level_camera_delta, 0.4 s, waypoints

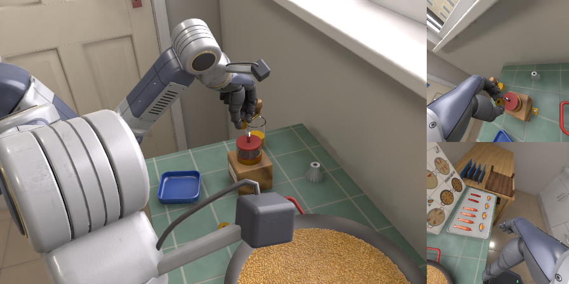R -25 354 94, 25 95 19, 1 19 -98, 96, tips 15 -12 123, 21 106 124, 4 106 125, -13 107 122, -28 104 102. L 23 443 685, 1 100 0, -50 1 -87, 14, tips 14 -36 124, 23 -63 125, 6 -65 126, -10 -42 56, -22 -41 51. Base. Camera 633, -5 58 81, 100 8 0

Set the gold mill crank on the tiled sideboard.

R499500500500500500500 L457501456502534499486t503481493i499509497m499511495r500500500l501500500 B500500500
